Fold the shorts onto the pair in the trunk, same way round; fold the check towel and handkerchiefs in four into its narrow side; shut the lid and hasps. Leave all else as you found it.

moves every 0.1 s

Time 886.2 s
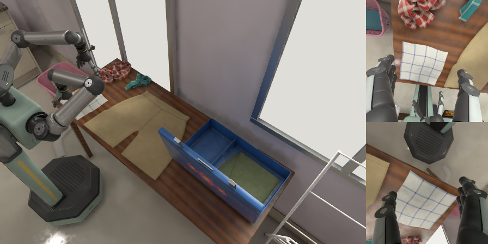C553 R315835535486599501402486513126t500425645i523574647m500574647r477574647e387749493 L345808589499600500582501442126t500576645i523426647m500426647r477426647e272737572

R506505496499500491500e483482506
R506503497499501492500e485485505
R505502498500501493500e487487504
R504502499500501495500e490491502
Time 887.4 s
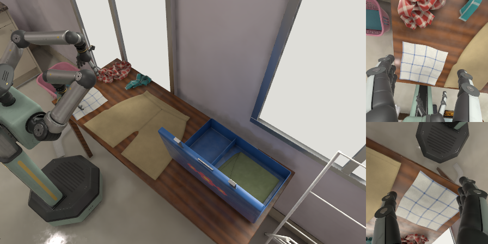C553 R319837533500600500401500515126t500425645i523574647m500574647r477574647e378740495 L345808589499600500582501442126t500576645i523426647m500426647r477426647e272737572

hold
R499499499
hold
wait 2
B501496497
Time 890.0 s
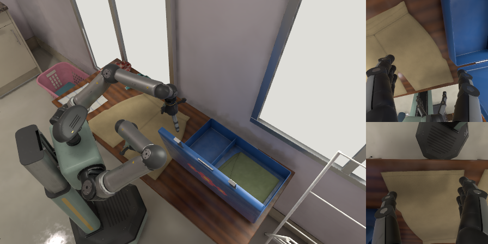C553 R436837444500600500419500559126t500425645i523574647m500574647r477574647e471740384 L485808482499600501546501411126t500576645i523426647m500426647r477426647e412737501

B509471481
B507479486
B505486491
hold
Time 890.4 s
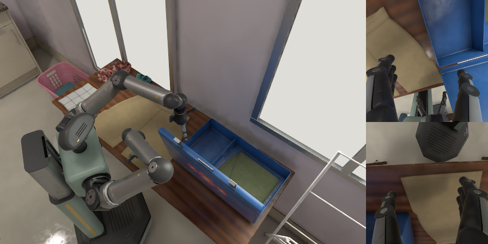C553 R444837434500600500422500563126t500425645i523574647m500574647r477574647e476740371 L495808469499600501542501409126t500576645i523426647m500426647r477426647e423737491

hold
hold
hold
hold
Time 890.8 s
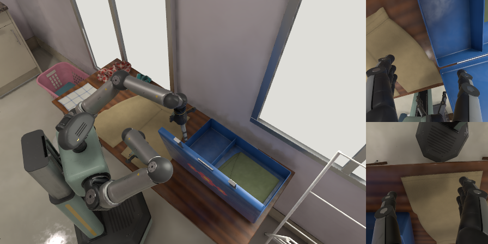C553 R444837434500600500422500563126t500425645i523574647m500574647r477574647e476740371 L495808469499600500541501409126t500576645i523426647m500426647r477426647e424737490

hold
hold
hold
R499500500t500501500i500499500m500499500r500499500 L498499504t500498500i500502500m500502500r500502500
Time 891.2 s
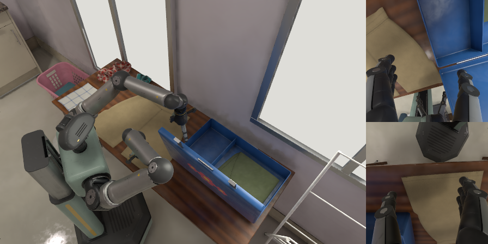C553 R444837434500600500422500563126t500425645i523574647m500574647r477574647e476740371 L495808469499600500541501409126t500576645i523426647m500426647r477426647e424737490

R500500500t500505500i500495500m500495500r500495500 L498500508500499500500t500495500i500505500m500505500r500505500e498498502
R501501499t500508500i500492500m500492500r500492500 L498501512500498500500t500492500i500508500m500508500r500508500e495496504
R501502499t500510500i500490500m500490500r500490500 L497501515500497500500t500490500i500510500m500510500r500510500e494496505
R502502499t500510500i500490500m500490500r500490500 L496502520500496500500t500490500i500510500m500510500r500510500e493496508
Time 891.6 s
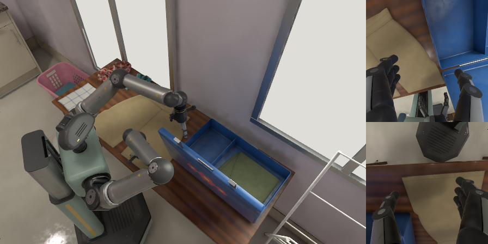C553 R445838433500600500422500563116t500432645i523566647m500566647r477566647e477741371 L495809474499600500544501410116t500568645i523434647m500434647r477434647e422736492

R503502499t500508500i500490500m500490500r500490500 L497503524500496499500t500491500i500511500m500511500r500511500e492496510
R503503499t500507499i500489499m500489499r500489499 L497505527500495499500t500493500i500511500m500511500r500511500e493497512
R503504498t500506499i500489499m500489499r500489499 L497507530500494500500t500494500i500511500m500511500r500511500e496501514
R504504498t500506500i500489500m500489500r500489500 L498508531500494500500t500494500i500511500m500511500r500511500
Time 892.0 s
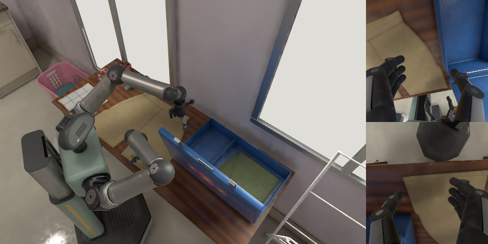C553 R447839433500600500422500563094t500441645i523553646m500553646r477553646e478742370 L494811485499600500551501414094t500559646i523447647m500447647r477447647e418734498

R504504498t500507499i500489500m500489500r500489500 L498510529500495500500t500493500i500511500m500511500r500511500
R504504498t500508499i500489500m500489500r500489500 L499511529500494499500t500492499i500511500m500511500r500511500
R504504498t500509500i500488500m500488500r500488500 L499510528500494499500t500491499i500512500m500512500r500512500
R504504498t500510500i500494500m500494500r500494500 L500511527500494500500t500490500i500510500m500510500r500510500
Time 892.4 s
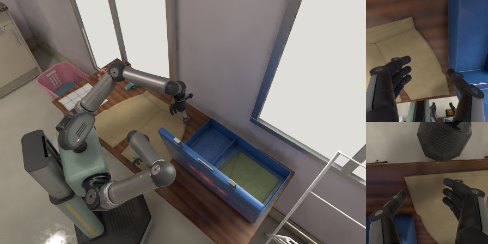C553 R449841432500600500422500563073t500449645i523540646m500540646r477540646e479743369 L494816498500600500558500419073t500551645i523460647m500460647r477460647e417737505

R504504498t500510500i500495500m500495500r500495500 L501512525500494500500t500490500i500505500m500505500r500505500
R504504498t500510500i500496500m500496500r500496500 L502512524500495500500t500490500i500503500m500503500r500503500
R504504498t500510500 L502513523501495500500t500490500
R504504498t500502500i500499500m500499500r500499500 L502515523501494499500t500500499
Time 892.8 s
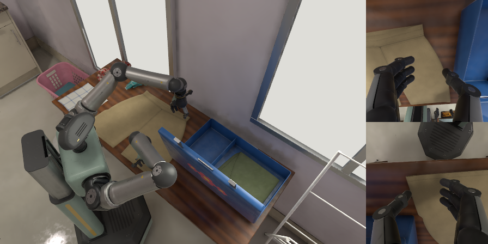C553 R451843431500600500422500563058t500459645i523534646m500534646r477534646e480745368 L495822509499600500565500424057t500541645i523466647m500466647r477466647e419741509

R504504498t500511498i500493499m500493499r500493499 L503517522500494499500t500493499i500505499m500505499r500505499
R504504499t500502500i500499500m500499500r500499500 L503519522500495500500t500499500i500501500m500501500r500501500
R504504498500499500500 L504520521500495500500t500495500
R504504497t500501501 L504522520500494500500t500493500i500502500m500502500r500502500
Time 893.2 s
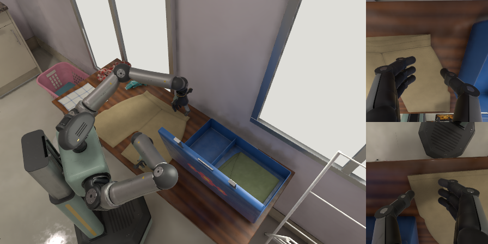C553 R454845431500600500422500562050t500464645i523532646m500532646r477532646e481746367 L497830519500600500571500429052t500537645i523468647m500468647r477468647e421747513

R503503498 L503523520500494500500t500497500i500499500m500499500r500499500
R503503499 L503521517501495499500
R503503498 L503519514501496499500
R502502498 L503516511500497500500
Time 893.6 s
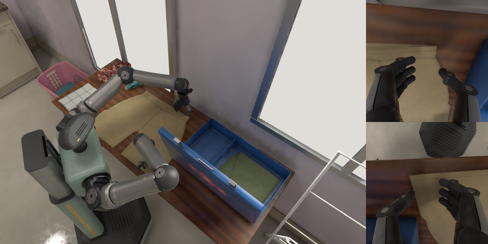C553 R455847430500600500422500562050t500465645i523533646m500533646r477533646e482748366 L499840527500600500576500435049t500534645i523468647m500468647r477468647e424754516

R502502498 L503513508500498500500
L502510506500498499500
R500500499 L501507504500498499500
L500503502
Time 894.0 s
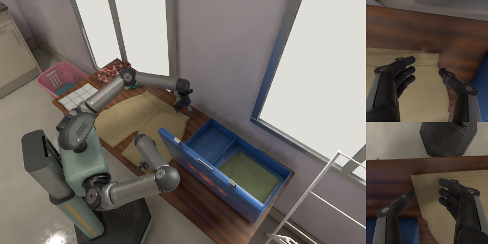C553 R456848430500600500422500562050t500465645i523533646m500533646r477533646e482748366 L500845530500600500578500438049t500534645i523467647m500467647r477467647e425758517

L499500500
hold
R499500500
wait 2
L498499499
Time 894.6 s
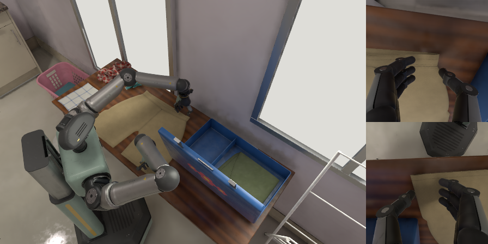C553 R456848430500600500422500562050t500465645i523533646m500533646r477533646e482748366 L500846530500600500578500438049t500534645i523467647m500467647r477467647e425758517

L498498498
hold
hold
hold
R500504498 L498506499
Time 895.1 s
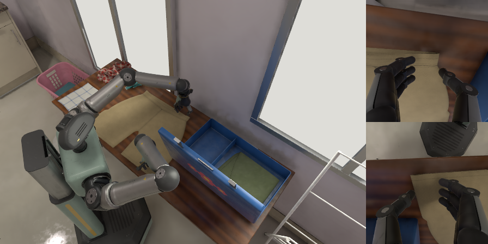C553 R456848430500600500422500562050t500465645i523533646m500533646r477533646e482748366 L500845530500600500578500438049t500534645i523467647m500467647r477467647e425758517

R500509497 L497513498e504514505
R501512498 L497516499e506517505
R501512498 L498516499e504514504
R501511497500500499500 L498515498e504512503
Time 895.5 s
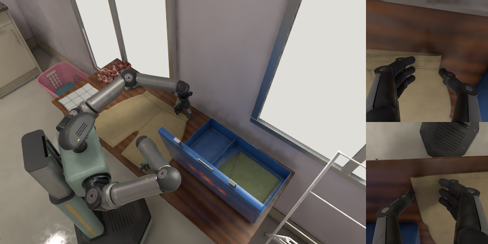C553 R457853429500600500422500562050t500465645i523533646m500533646r477533646e484751367 L500852530500600500578500438049t500534645i523467647m500467647r477467647e426763520

R500510497 L497514498501500500500
R499506498 L498508498
L499502499500500500500
hold
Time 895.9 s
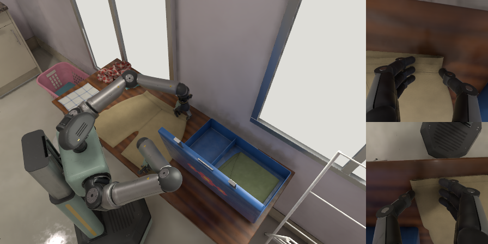C553 R457856428500600500422500562050t500465645i523533646m500533646r477533646e485753368 L499856529500600500578500438049t500534645i523467647m500467647r477467647e426765521

R500499500
hold
R499500500 L498500499
R499501499 L498502499
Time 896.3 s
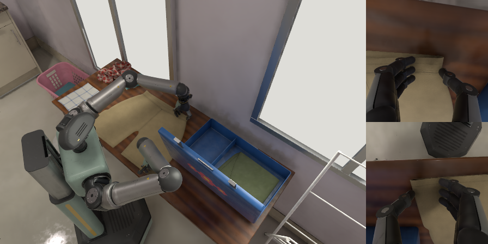C553 R457856428500600500422500562050t500465645i523533646m500533646r477533646e485753368 L499856529500600500578500438049t500534645i523467647m500467647r477467647e426765521

R499502499 L499502500
R499502500 L499502500
R499502500 L499502499
R499502499 L499503499
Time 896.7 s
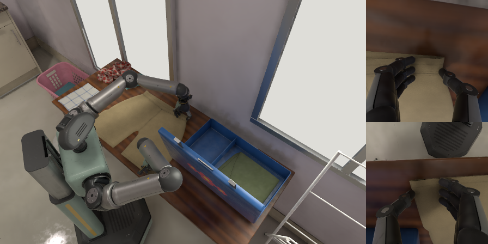C553 R457857428500600500422500562050t500465645i523533646m500533646r477533646e485754368 L499858529500600500578500438049t500534645i523467647m500467647r477467647e426766521

R499502499 L499503500
R499502500 L498502500
R499502500 L498502500
L499503499
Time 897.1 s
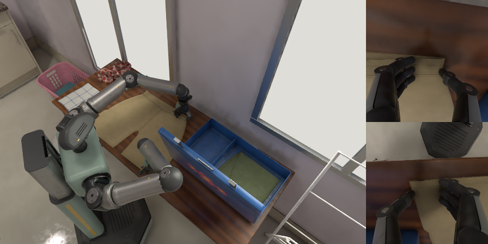C553 R457858428500600500422500562049t500465645i523533646m500533646r477533646e486754368 L499859529500600500578500438049t500534645i523467647m500467647r477467647e426766522

R500502499 L499503499
hold
hold
hold
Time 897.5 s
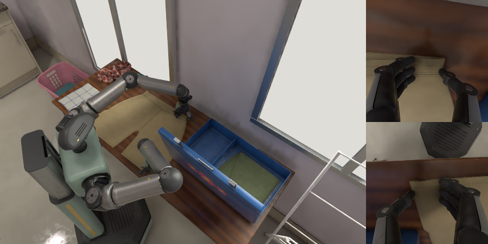C553 R457858428500600500422500562050t500465645i523533646m500533646r477533646e486755368 L499859529500600501578501438049t500534645i523467647m500467646r477467646e426767521

hold
Lr500499500
Ri500501501 Li500499500
Rr500501501
Rm500501501
hold
Rt500502500i500499500m500499500r500499500 Lt500498500i500501500m500501500r500501500
R499502500500500501500t500505500i500495500m500495500r500495500 L499502500500500501500t500495500i500505500m500505500r500504500
R499501500501500501500t500505500 L499502499501500502500
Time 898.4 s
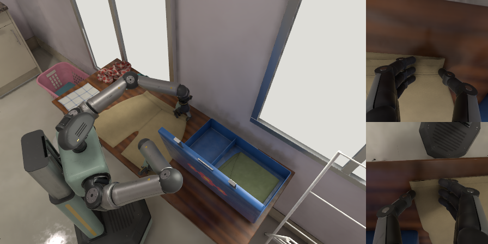C553 R457858428499600501422498562046t500468645i523531646m500531647r477531647e486755367 L499859529498600501578502438046t500532645i523469646m500469646r477469646e427767520

R500501499t500505500i500495500m500495500r500495500 Lt500495500r500504500
R500502499500500500500t500506500i500495500m500495500r500495500 L500502499t500495500i500505500m500504500r500504500
Rt500506500i500495500m500495500r500495500 Lt500495500m500504500r500504500
Rt500506500i500495500m500495500r500495500 L499502499t500495500i500505500m500504500r500504500
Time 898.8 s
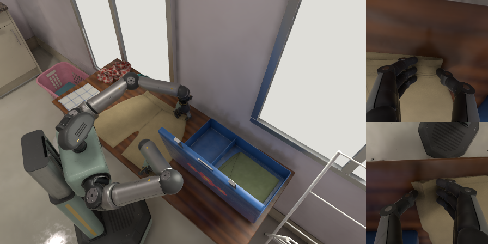C553 R457858428498600502422497562037t500473645i523527646m500527647r477527647e486756366 L499859529498600502578503438039t500528645i523472646m500472646r477472646e428767519

Rt500506500i500495500m500495500r500495500 Lt500495500i500505500m500504500r500504500
Rt500506500i500495500m500495500r500495500 Lt500495500i500505500m500504500r500504500
Rt500506500i500495500m500495500r500495500 L500503499t500495500i500505500m500504500r500504500
Rt500506500i500495500m500495500r500494500 Lt500495500i500505500m500504500r500504500
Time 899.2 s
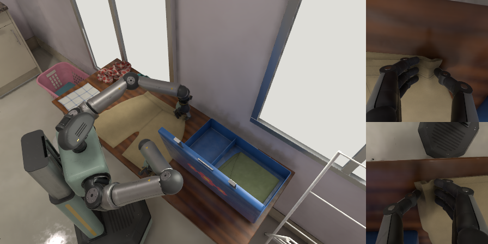C553 R457858429498600502422497562027t500479645i523523646m500523647r477523647e486756366 L499859529498600502578503438031t500524645i523476647m500475646r477475646e428767519

Rt500506500i500495500m500494500 L500502499t500495500i500505500m500504500r500504500
Rt500506500i500495500m500494500r500494500 Lt500495500i500505500r500504500
R500503498t500506500i500495500m500494500r500494500 Lt500495500i500505500m500504501r500504501
Rt500506500i500495500m500494500r500494500 Lt500495500i500505500r500504501
